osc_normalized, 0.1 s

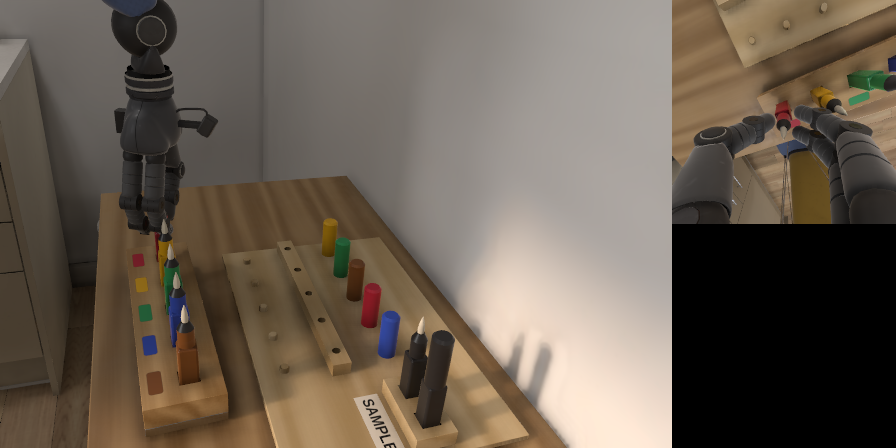R 561 111 113, 0 0 -100, -20 -98 0, 23, tips 0 -23 177, 15 22 178, -15 23 178. Camera 718 -651 517, 11 87 -47, 99 -9 6

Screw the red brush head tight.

[-0.003, 0.001, 0.005, -0.001, 0.002, 0.294, 0.70, 0.000, 0.000, 0.000, 0.000, 0.000, 0.000, 0.000, 0.000, 0.000]
